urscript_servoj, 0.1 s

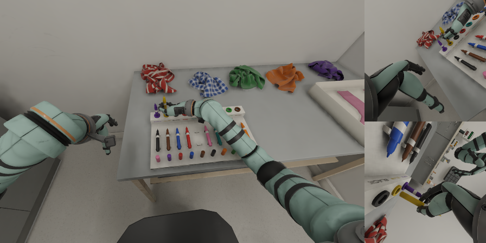R joints 39 22 -25 94 86 -48 -103, 582 0 114, 86 41 -31, -42 91 2, 9, tips 13 30 105, 21 51 106, 5 52 105. L joints 48 49 -27 144 108 -153 133, 399 170 177, 0 0 -100, -100 0 0, 81, tips 13 10 103, 18 -89 104, 3 -90 105. Torso joints 224. Base. Camera 151 -10 540, 61 -9 -79, -13 -99 2
servoj([0.6773, 0.3820, -0.4302, 1.6384, 1.5011, -0.8422, -1.8027]) # right
rq_move(228) # right
set_thumb([0.013, 0.030, 0.105]) # right
set_index([0.021, 0.051, 0.106]) # right
set_middle([0.005, 0.052, 0.105]) # right
servoj([0.8426, 0.8506, -0.4692, 2.5114, 1.8806, -2.6682, 2.3152]) # left
rq_move(0) # left
set_thumb([0.013, 0.010, 0.103]) # left
set_index([0.018, -0.089, 0.104]) # left
set_middle([0.003, -0.090, 0.105]) # left
set_torso([0.224])
set_base([0.000, 0.000, 0.0000])

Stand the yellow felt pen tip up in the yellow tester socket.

servoj([0.6835, 0.3839, -0.4279, 1.6097, 1.5487, -0.8526, -1.7832]) # right
rq_move(255) # right
set_thumb([0.016, 0.041, 0.101]) # right
set_index([0.019, 0.043, 0.103]) # right
set_middle([0.005, 0.047, 0.103]) # right
set_base([0.000, 0.000, -0.0001])
